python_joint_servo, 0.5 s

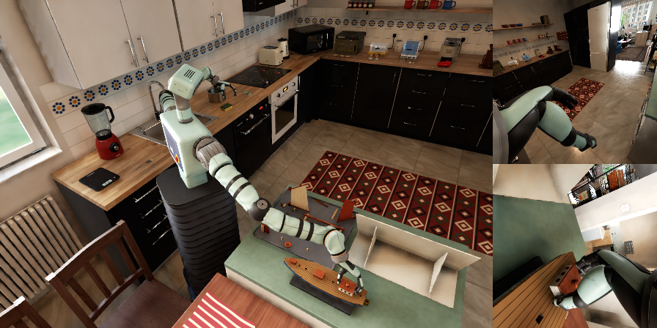R joints 10 66 -9 41 48 -57 47, 271 -820 108, -34 -20 -92, 52 -85 0, 47, tips 17 7 105, 18 67 106, 3 66 106. L joints -1 87 22 103 133 -77 45, 403 401 437, 0 -57 -82, -100 0 0, 62, tips 13 -2 105, 20 -77 106, 5 -77 106. Torso joints 412. Base. Camera -304 -1223 1164, 35 73 -58, 88 -48 -7
right.servo_j([0.173, 1.157, -0.155, 0.718, 0.839, -0.994, 0.815])
right.gripper.move(0.047)
right.move_thumb(0.017, 0.007, 0.105)
right.move_index(0.018, 0.067, 0.106)
right.move_middle(0.003, 0.066, 0.106)
left.servo_j([-0.025, 1.511, 0.377, 1.802, 2.328, -1.341, 0.781])
left.gripper.move(0.062)
left.move_thumb(0.013, -0.002, 0.105)
left.move_index(0.020, -0.077, 0.106)
left.move_middle(0.005, -0.077, 0.106)
torso.move(0.412)
base.move(0.000, 0.000, 0.000)

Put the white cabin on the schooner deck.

right.servo_j([0.164, 1.161, -0.150, 0.739, 0.843, -1.011, 0.829])
right.gripper.move(0.060)
right.move_thumb(0.016, -0.001, 0.105)
right.move_index(0.018, 0.075, 0.105)
right.move_middle(0.003, 0.074, 0.105)
left.gripper.move(0.063)
